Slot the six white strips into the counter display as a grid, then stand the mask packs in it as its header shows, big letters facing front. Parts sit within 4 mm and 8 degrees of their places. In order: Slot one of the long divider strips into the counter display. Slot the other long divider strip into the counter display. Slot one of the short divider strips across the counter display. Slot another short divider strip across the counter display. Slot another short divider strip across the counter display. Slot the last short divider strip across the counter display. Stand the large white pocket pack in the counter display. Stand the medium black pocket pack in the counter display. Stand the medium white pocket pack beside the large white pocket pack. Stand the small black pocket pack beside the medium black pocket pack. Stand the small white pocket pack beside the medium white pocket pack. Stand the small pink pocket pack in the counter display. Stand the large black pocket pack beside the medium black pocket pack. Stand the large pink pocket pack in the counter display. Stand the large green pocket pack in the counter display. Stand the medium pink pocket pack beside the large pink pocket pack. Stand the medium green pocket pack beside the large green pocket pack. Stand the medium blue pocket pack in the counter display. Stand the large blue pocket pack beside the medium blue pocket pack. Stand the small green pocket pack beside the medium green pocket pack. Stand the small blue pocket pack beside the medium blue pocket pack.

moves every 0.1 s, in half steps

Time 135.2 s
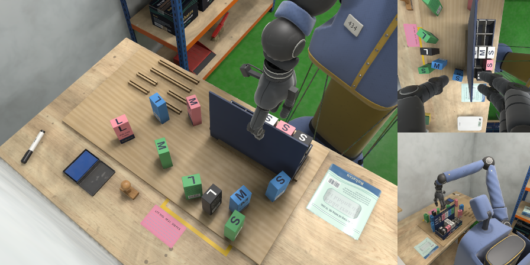C559 R535674356505600498563499577065t500456677i515543678m485543678e519558468

R411558425496504501500e473548432
R416570431e470554432
R418578437497502502500e469560433
R420588443e469564433
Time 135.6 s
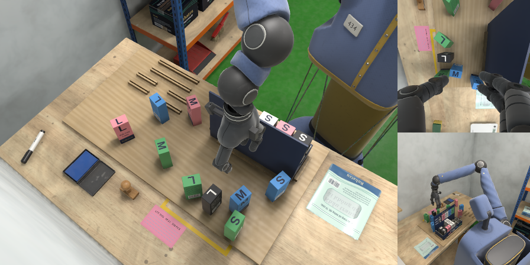C559 R516688340506600497565499576065t500456677i515543678m485543678e514569453

R425592449e469566438
R439588461e472564448
R455578474e463568463
R476560486e460564478
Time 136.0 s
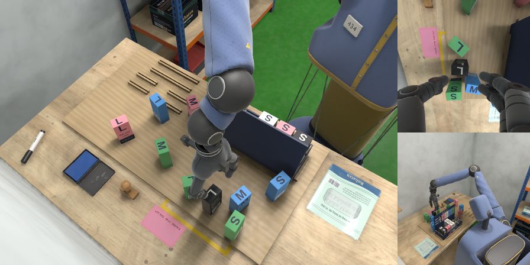C559 R502707331506600496565499576065t500456677i515543678m485543678e508582442

R489540493e472546486
R498520497
hold
R504498499500500500500
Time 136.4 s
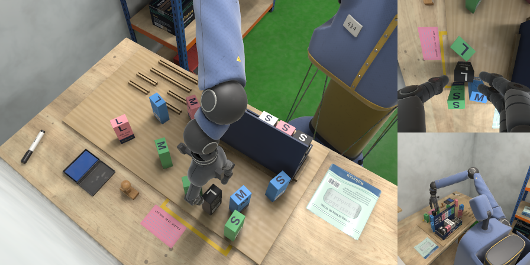C559 R500713330505600496565500576065t500456677i515543678m485543678e504587441

R503498500
R503504500
R503522500
R503538500t500504500i500496500m500495500
